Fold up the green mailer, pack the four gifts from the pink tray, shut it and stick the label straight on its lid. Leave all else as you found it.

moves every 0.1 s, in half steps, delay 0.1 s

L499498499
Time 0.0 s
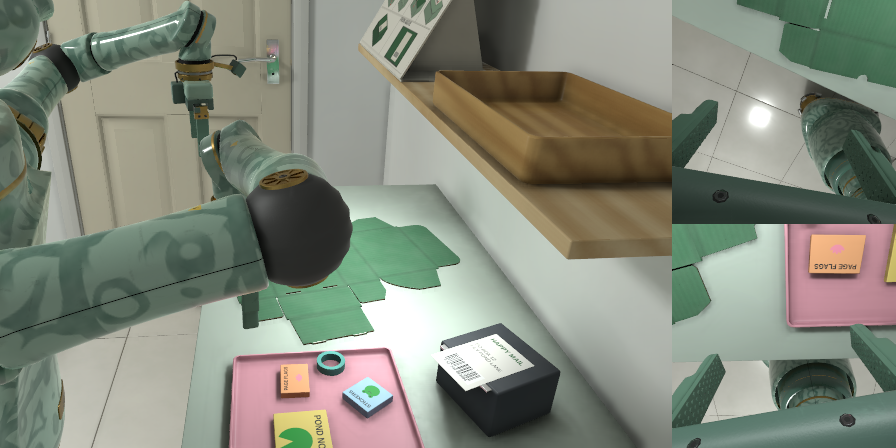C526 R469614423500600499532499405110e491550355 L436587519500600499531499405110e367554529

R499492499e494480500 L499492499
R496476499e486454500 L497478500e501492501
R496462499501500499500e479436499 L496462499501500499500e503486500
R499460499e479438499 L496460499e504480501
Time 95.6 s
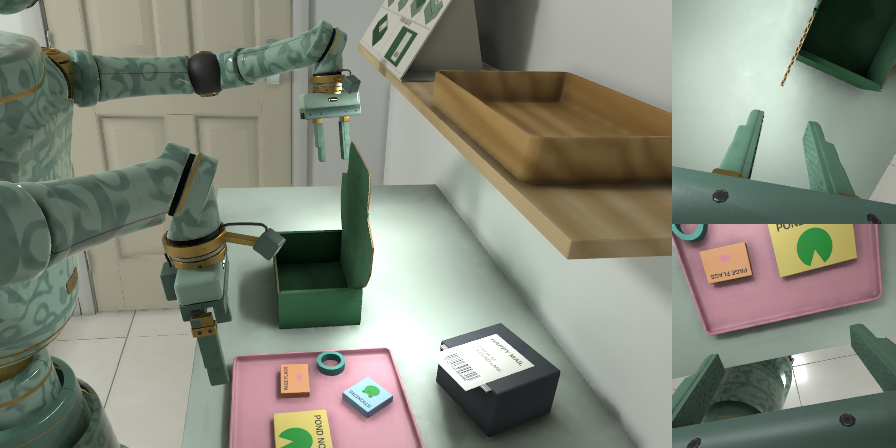C526 R467611393514599502512500401110e423545330 L502592518509597477404502473036e433560559

L514490488504518504500
L504496496
hold
hold
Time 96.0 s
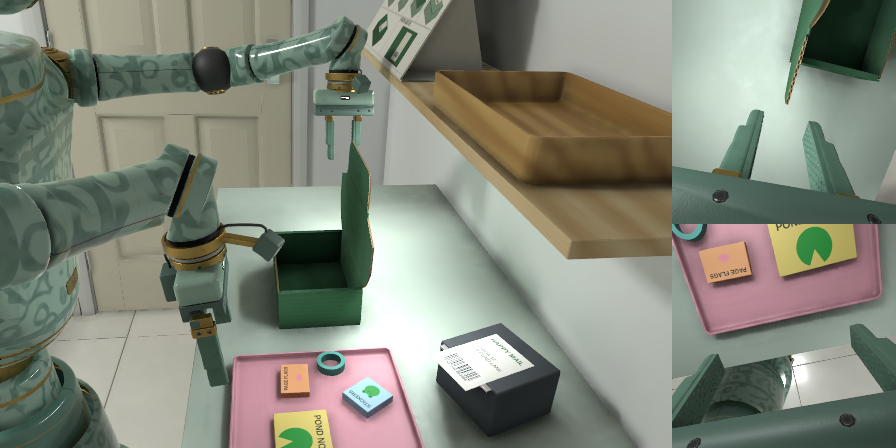C526 R466611393514599502512500401110e423545330 L505591516502598479401500487036e438557550

hold
hold
R499498499 L497500500
hold
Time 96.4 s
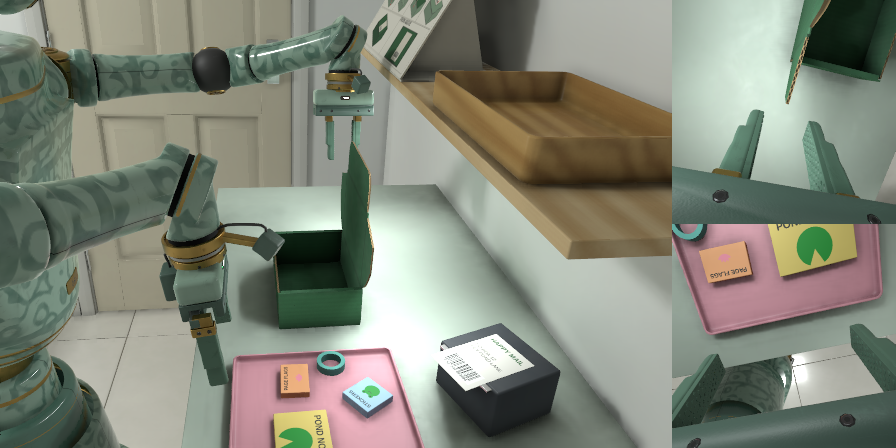C526 R466611393514599502512500401110e423545330 L505591516503598479401500487036e438557550

R499498499 L497498500500502500500
hold
hold
hold
R533508504500486497492
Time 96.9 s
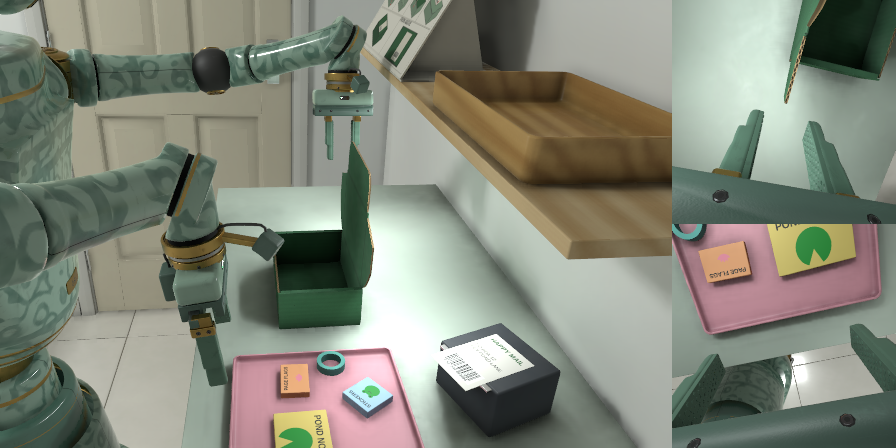C526 R466611393514599502512500401110e422545330 L505591516502598479401500488036e438557550

R567518506500474497484
R576524507501470499500e537500522
R575522506503468497492e534500525
R575520506503468494500
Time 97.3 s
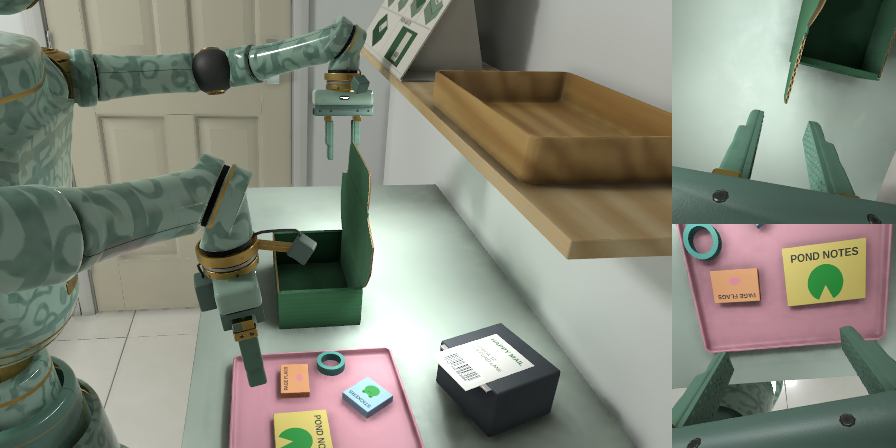C526 R478614394514599505528501404094e428545334 L505591516502598479401500488036e438557550

R575520506503468494493
R575522506501468496500
R576522507501468496493
R571520507501470496500
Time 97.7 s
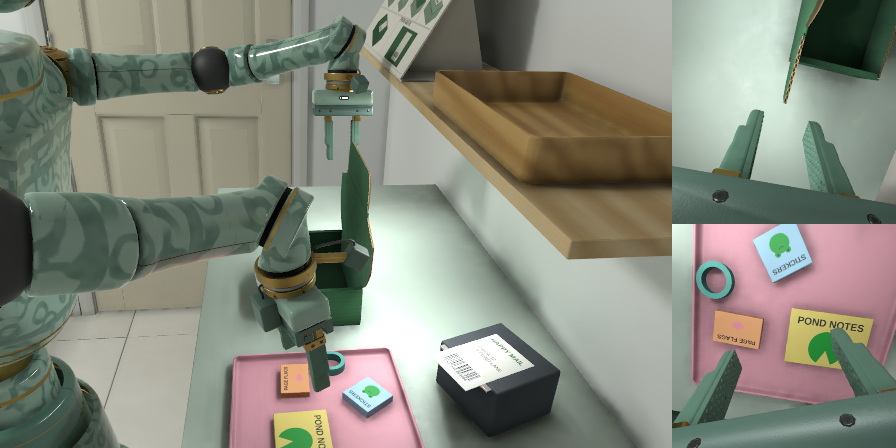C526 R494619395515598510550501413079e436548340 L505591516502598479401500488036e438557550

R558516506501476496500
R534508502501486496500
R511502503
hold
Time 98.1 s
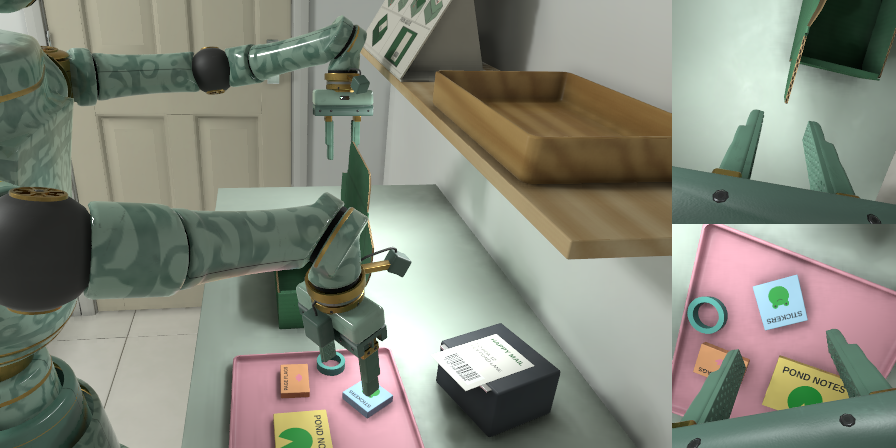C526 R507623397515598513565501424072e443552347 L505591516502598479401500488036e438557550

hold
R514516511500498500500
R527534524
R529546528
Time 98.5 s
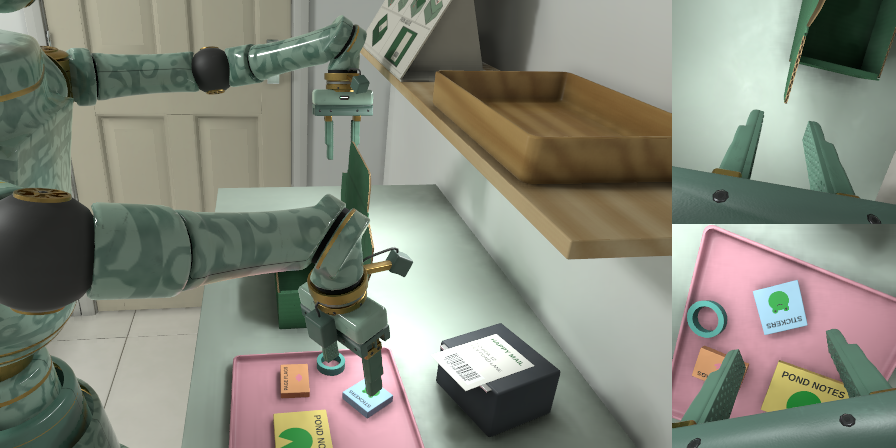C526 R508624398516598514565500424072e444552348 L505591516502598479401500488036e438557550

R523548522
R511544511499498499500
R503534503500498497487e509514508
R500520500e503502503
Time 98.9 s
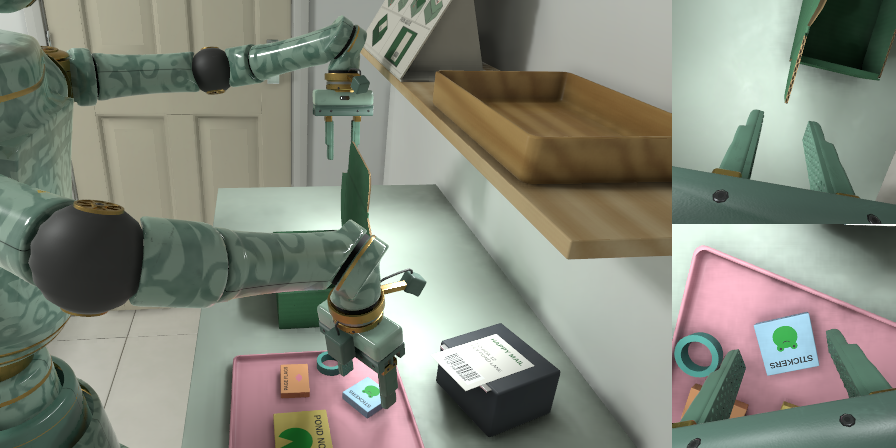C526 R513635403515598513566500425072e449558355 L505591516502598479401500488036e438557550

R500508500e501502501
hold
hold
R499498499500500500488
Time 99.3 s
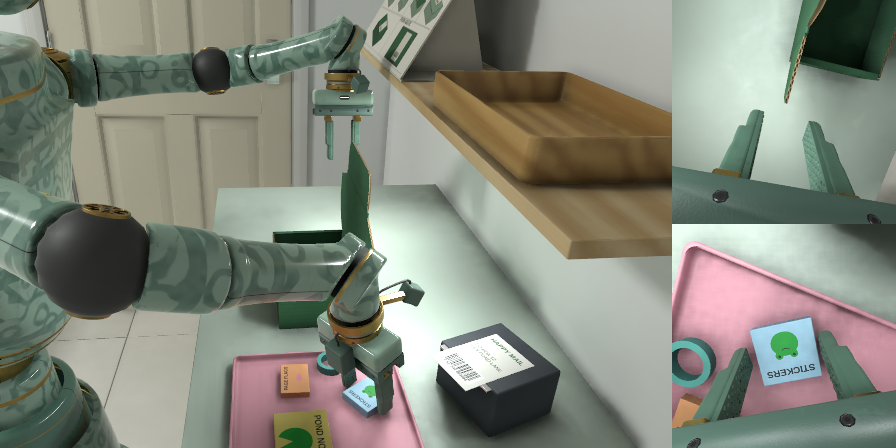C526 R513638403516598514566500425059e450559356 L505591516502598479401500488036e438557550

R499498499
hold
hold
R499474501
